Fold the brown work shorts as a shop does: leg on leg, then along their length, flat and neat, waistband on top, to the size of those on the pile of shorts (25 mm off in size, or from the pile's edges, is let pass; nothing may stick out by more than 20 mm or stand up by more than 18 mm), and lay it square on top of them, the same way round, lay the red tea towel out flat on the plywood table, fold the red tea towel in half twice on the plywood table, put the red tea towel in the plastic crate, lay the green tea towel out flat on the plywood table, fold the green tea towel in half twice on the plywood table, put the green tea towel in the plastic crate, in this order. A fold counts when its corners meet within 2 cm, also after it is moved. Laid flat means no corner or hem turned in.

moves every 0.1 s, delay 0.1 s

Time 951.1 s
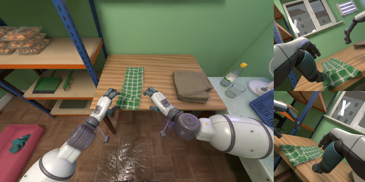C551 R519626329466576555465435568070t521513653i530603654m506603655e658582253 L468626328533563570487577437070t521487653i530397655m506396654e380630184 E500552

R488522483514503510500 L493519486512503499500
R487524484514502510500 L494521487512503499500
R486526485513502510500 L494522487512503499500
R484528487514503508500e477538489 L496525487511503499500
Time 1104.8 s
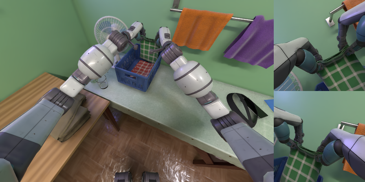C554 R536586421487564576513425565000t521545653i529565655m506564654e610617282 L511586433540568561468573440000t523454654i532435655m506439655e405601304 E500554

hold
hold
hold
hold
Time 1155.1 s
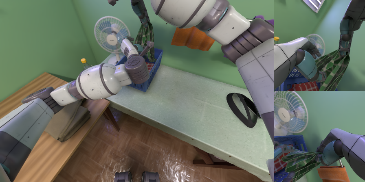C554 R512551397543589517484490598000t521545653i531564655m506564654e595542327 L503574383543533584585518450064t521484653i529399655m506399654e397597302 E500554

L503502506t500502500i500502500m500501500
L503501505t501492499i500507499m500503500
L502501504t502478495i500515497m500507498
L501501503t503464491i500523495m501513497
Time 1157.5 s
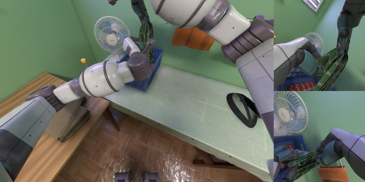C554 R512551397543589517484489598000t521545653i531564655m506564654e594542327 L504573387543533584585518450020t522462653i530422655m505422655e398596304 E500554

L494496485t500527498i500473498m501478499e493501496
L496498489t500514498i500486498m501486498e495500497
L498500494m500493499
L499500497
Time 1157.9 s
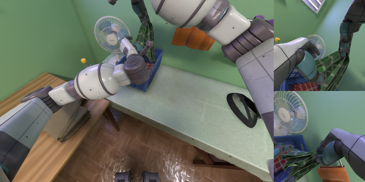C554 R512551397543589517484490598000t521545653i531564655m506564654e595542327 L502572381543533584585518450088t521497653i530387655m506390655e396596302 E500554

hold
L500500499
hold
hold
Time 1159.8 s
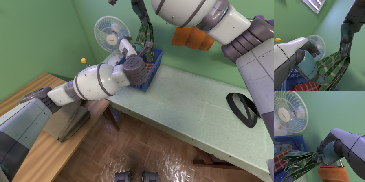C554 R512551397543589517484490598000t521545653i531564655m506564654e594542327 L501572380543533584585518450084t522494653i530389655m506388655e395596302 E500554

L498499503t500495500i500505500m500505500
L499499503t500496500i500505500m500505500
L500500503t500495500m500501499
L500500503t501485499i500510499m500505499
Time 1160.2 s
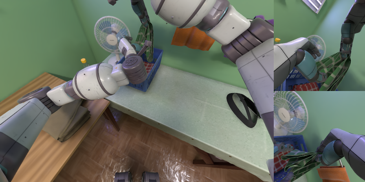C554 R512551397543589517484490598000t521545653i531564655m506564654e594542327 L500572381543533584585518450069t522487653i530398655m506397655e394596302 E500554

L500501504t500499500i500501500m500502500
L500501504i500498500
L502501505
L503501507
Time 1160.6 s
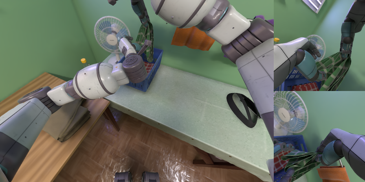C554 R512551397543589517484490598000t521545653i531564655m506564654e595542327 L500572383543533584585518450064t522483653i530400654m506399654e395596302 E500554

L503502509
L502503509e501497503
L501502509
L501501510
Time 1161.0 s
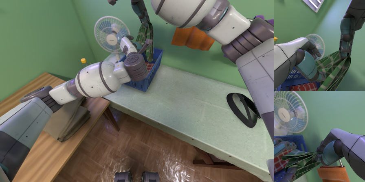C554 R512551397543589517484490598000t521545653i531564655m506564654e594542327 L501573386543533584585518450065t521485653i530399654m506399654e396596303 E500554

L502502509
L503503508
L503502506
L502502505
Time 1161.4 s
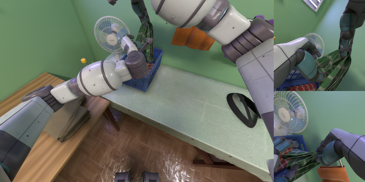C554 R512551397543589517484489598000t521545653i531564655m506564654e594542327 L502574390543533584585518450065t521485653i530399654m506399654e397596303 E500554

L501501503
hold
hold
L500500500
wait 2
L502501498
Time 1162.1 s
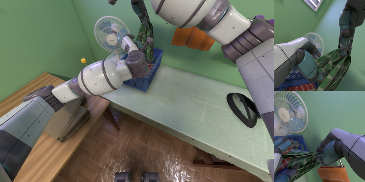C554 R512551397543589517484489598000t521545653i531564655m506564654e594542327 L503574391543533584585518450065t521485653i530399654m506399654e398596304 E500554

L503501496
L504501496
L504501498
L503502501e501498502
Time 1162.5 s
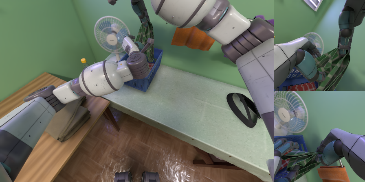C554 R512551397543589517484490598000t521545653i531564655m506564654e594542327 L504575390543533584585518450065t521485653i530399654m506399654e399596304 E500554

L502503503
L501502504
hold
hold
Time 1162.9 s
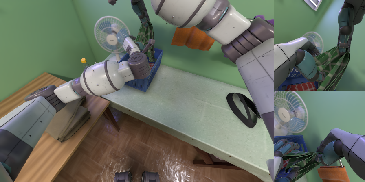C554 R512551397543589517484490598000t521545653i531564655m506564654e595542327 L505576391543533584585518450065t521485653i530399654m506399654e399596304 E500554

hold
L500500500t500498500i500502500m500501500
Lt500495500i500505500m500505500
hold
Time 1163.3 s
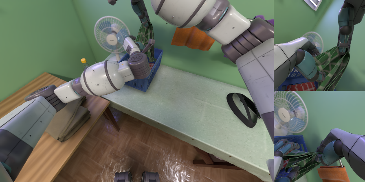C554 R512551397543589517484489598000t521545653i531564655m506564654e594542327 L505576391543533584585518450064t521484653i530400654m506400654e399596304 E500554

Lt500495500i500505500m500505500
Lt500496500i500505500m500505500
Li500505500m500505500
Lt500497500i500504500m500505500
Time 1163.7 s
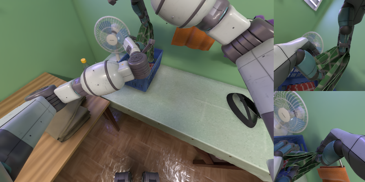C554 R512551397543589517484490598000t521545653i531564655m506564654e594542327 L505576391543533584585518450051t522478653i530407654m506407654e399596304 E500554

Lt500497500i500504500m500505500
Lt500496500i500504500m500505500
Lt500496500i500504500m500505500
Lt500496500i500504500m500505500
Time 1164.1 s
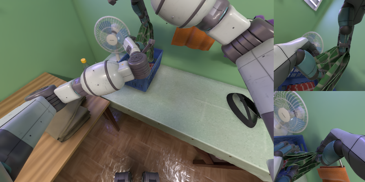C554 R512551397543589517484490598000t521545653i531564655m506564654e594542327 L505576391543533584585518450041t522474653i529412654m506413654e399596304 E500554

Lt500496500i500504500m500505500
Lt499496500i500504500m500505500
Lt499496500i500504500m500505500
Lt500496500i500504500m500505500
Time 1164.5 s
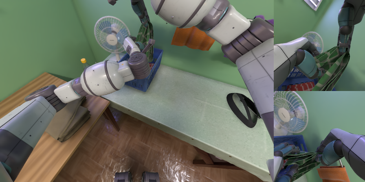C554 R512551397543589517484490598000t521545653i531564655m506564654e594542327 L505576391543533584585518450031t521470653i529417654m506419654e399596304 E500554

Lt500496500i500504500m500505500
Lt500496500i500504500m500505500
Lt500496500i500504500m500505500
Lt500496500i500504500m500505500
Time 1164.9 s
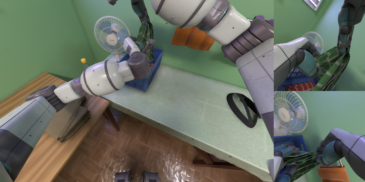C554 R512551397543589517484490598000t521545653i531564655m506564654e594542327 L505576391543533584585518450021t521465653i529422654m506426655e399596304 E500554

Lt500495500i500504500m500505500
Lt500495500i500504500m500505500
Lt500495500i500505500m500505500
Lt500495500i500505500m500505500
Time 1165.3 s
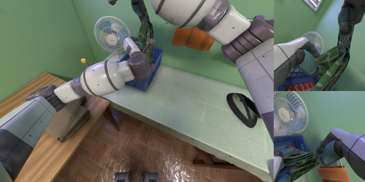C554 R512551397543589517484490598000t521545653i531564655m506564654e594542327 L505576391543533584585518450009t522459653i529427655m506432655e399596304 E500554

Lt500495500i500505500m500505500
Lt500495500i500505500m500505500
Lt500495500i500505500
Lt500494499i500506499
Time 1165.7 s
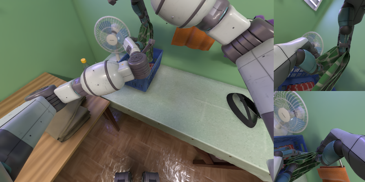C554 R512551397543589517484490598000t521545653i531564655m506564654e594542327 L505576391543533584585518450001t521456654i529432655m506437656e399596304 E500554

Lt500498499i500507499
Lt500492498i500505498m500504498
Li500504498
hold
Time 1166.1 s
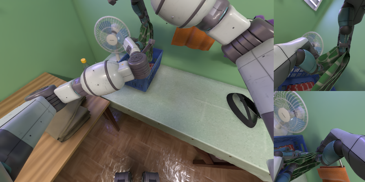C554 R512551397543589517484490598000t521545653i531564655m506564654e594542327 L505576391543533584585518450001t521458655i530437655m505437656e399596304 E500554

Li500502499
Lt501489497
hold
L499499500
L498499500
hold
L498500499
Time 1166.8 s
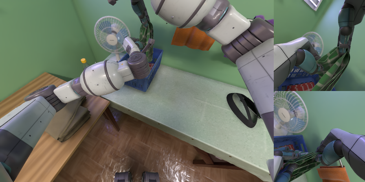C554 R512551397543589517484490598000t521545653i531564655m506564654e594542327 L504575391543533584585518450001t521458655i530437655m505437656e399596304 E500554

hold
L498499499
hold
L499499500
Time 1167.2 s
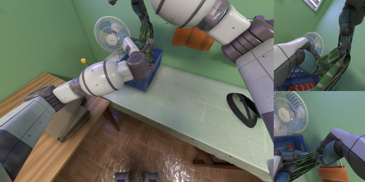C554 R512551397543589517484490598000t521545653i531564655m506564654e594542327 L504575391543533584585518450001t521458655i530437655m505437656e399596304 E500554

L499500500
hold
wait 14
R501501500501500501500 L499499501500502503500
R503501500503500503500 L497499503501504506500
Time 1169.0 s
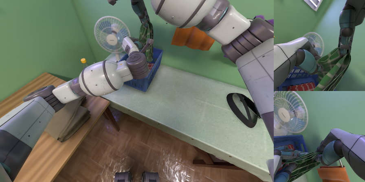C554 R512551397543589517484490598000t521545653i531564655m506564654e594542327 L503575391543533584585518450001t521458655i530437655m505437656e398596304 E500554

R505502500505499505500 L495499505501506508500
R506502501506499507500 L495499506501507510500e480483499
R506503501506499508500 L494497507501507512500e479480499
R507503501506499508500 L494497508502508512500e479480499
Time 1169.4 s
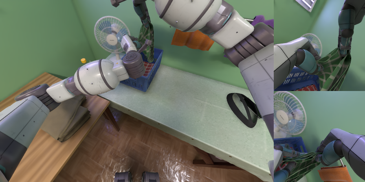C554 R513551397538590522484483597000t521545653i531564655m506564654e599545325 L502575392545537581578528444001t521458655i530437655m505437656e393592303 E500554

R506503500506499507500 L494498508502508512500e480482497
R506504500506499507500 L494498507501508512500e481482497
R506502500506499507500 L495495507501508512500e482481498
R507504500506499508500 L496496507501508512500e483481498
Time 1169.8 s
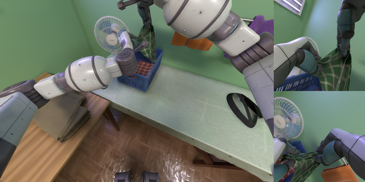C554 R515553398528591530485473595000t521545653i531564655m506564654e606550322 L500574395547543578566542438001t521458655i530437655m505437656e385584303 E500554

R507504501506500508500 L497495507501508511500e484481498
R507502501507500507500 L496493508501508511500e485479498
R507504500506499507500 L497495507501508512500e486480499
R506503500506499507500 L497494507502508512500e487480499
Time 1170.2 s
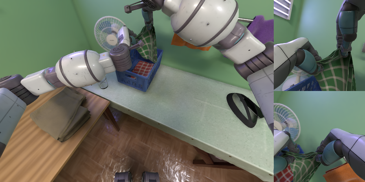C554 R517554399518591538488464592000t521545653i531564655m506564654e612556317 L499572398547549573551552432001t521458655i530437655m505437656e379576302 E500554

R507505501506499508500 L498493507501508512500
R507503501507499508500 L498493508501508512500
R508504501506499507500 L498493508501508511500
R507504500506499507500 L499493507501508511500
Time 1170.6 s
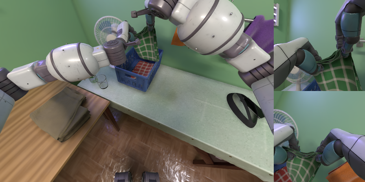C554 R519555399507588546491455589000t522545653i531564655m506564654e618561312 L498570401546556569534561428001t521458655i530437655m505437656e374568302 E500554

R507505501506500507500 L499492507501508512500e492477501
R507505501507499507500 L499492507501508512500e493475501
R507504501507499507500 L500491507502508512500e495474502
R507504500506499508500 L501492507502508512500
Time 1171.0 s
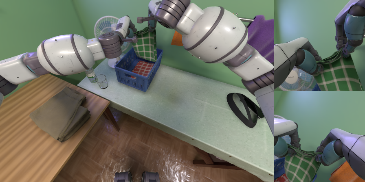C554 R521557400498584554495446584000t522545653i531564655m506564654e623567307 L498567404544562565515566427001t522458655i530437655m505437656e372560302 E500554

R507505500506500508500 L502492507501508512500
R507504501507500507500e512512485 L502491507501508512500
R507505501507499507500 L502490506501507512500
R508505501506499507500 L503491506501507511500
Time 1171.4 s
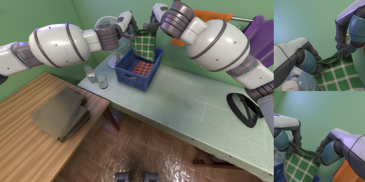C554 R523558400489579561501439579000t522545653i531564655m506564654e628573301 L499565406540568562495569428001t522459655i530437655m505437656e371550304 E500554

R508505501505499507500 L503491506501507511500
R506505501505500506500 L503491506501507510500
R505504501505500505500 L502493504500505508500
R504504500503500503500 L501495503500503505500
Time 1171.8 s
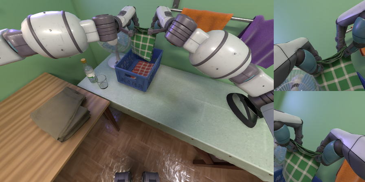C554 R525560401480572566506433574000t522545653i531564655m506564654e631578295 L500561408535572560478568430001t522459655i530437655m505438655e371541305 E500554

L500497502500502503500
hold
hold
hold
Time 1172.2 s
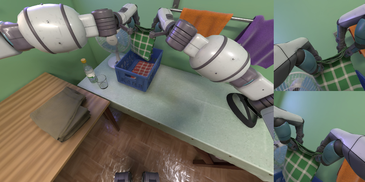C554 R526560401478570568508432572000t522545653i531564655m506564654e632580293 L501560409533574558472567431001t522459655i530437655m505438655e372538306 E500554

hold
hold
hold
hold
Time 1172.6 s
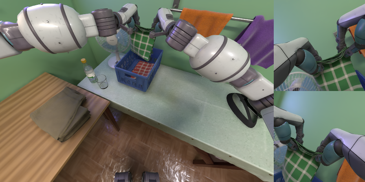C554 R526560401478570568508432572000t522545653i531564655m506564654e633580293 L501560409533574558472567431001t522459655i530437655m505438655e372538306 E500554

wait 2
R503504504501501499500 L500504505501500500500
R505509509502502499500 L503509511501501499500e505506504
R507515514502503499500 L506515517502503499500e508511506
R509519517502504499500 L507517521503504499500e510516507
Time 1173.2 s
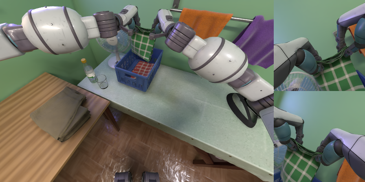C554 R527562403479568570509430571000t522545653i531564655m506564654e632581293 L502562412535573559471568432001t522459655i530437655m505438655e373539307 E500554

R509521518503505498500 L508520522503503499500e511521507
R509521518503504498500 L508521521503503498500e513523507
R510521519502503499500 L509520522503502499500
R511522520502502499500e497507498 L509521523
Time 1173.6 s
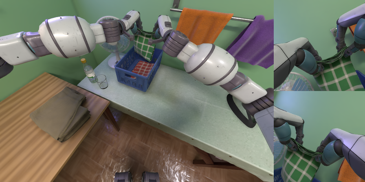C554 R530570410484566573511427568000t522545653i531564655m506564654e630586292 L506570420539570560469571437001t522459655i530437655m505438655e377546310 E500554

R511524521501502499500e497508499 L510523524502500500500
R511524521501502499500e496508498 L510523524
R510524518501502499500e495510497 L508524520502501499500
R508524514502502499500e495511497 L506523516
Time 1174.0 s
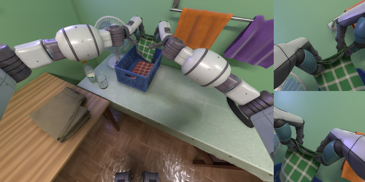C554 R534579418486565575512426566000t522545653i531564655m506564654e629589291 L510579429539569561468572438001t522459655i530437655m505438655e384554313 E500554

R504525507501502500500e495513496 L502525508501501500500
R501525500500502500500e495513495 L499523502
R497525492499502500500e495514493 L495524494500501501500
R493526487498502500500e495514493 L491526488499501501500
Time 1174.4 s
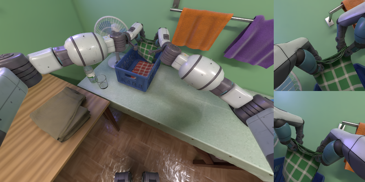C554 R535588420487564576513426565000t522545653i531564655m506564654e627593290 L511589431540569561467573440001t522459655i530437655m505438655e388562314 E500554

R492524485497502501500e496512494 L490522487497501501500
R493521487496501502500e498509495 L491520488496500501500
R495516490e499506496 L492515491497500501500
R497512493497501501500 L494512493498500502500
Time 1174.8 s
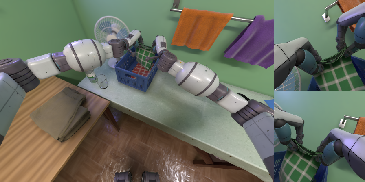C554 R532597415486567573516428568000t522545653i531564655m506564654e626598287 L508597426540571558465570437001t522459655i530437655m505438655e385565311 E500554

R498507496498501500500 L496506496
L498502499499499500500
hold
L499500501
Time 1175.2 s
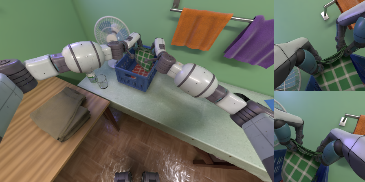C554 R530599413486568572517429569000t522545653i531564655m506564654e625600286 L507600425539572557465569436001t522459655i530437655m505438655e383565310 E500554

hold
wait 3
R502498500 L499496501
R502493500500500499500 L499491501
R502488500 L499486501501500500500
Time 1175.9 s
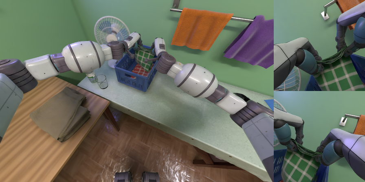C554 R531599413486568572517430569000t522545653i531564655m506564654e625599286 L507599425539573556465569436001t522459655i530437655m505438655e383565310 E500554

R502486500501500499500 L500484501
R503486501 L500484502502500499500
R503486502501501498500 L501485503
R504488503501501498500e502492504 L501488504
